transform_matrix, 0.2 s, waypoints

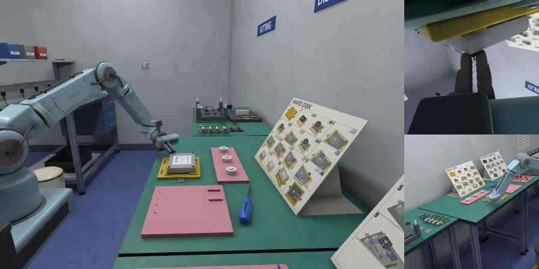R 427 -395 870, -77 -55 -32, 58 -82 1, 6. Base. Camera -508 -496 1219, 96 -3 -29, -3 -100 0
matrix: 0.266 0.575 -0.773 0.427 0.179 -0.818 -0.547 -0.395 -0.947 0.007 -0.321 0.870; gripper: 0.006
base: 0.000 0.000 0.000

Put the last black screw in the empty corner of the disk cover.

matrix: 0.265 0.583 -0.769 0.428 0.182 -0.813 -0.554 -0.395 -0.947 0.007 -0.321 0.869; gripper: 0.000
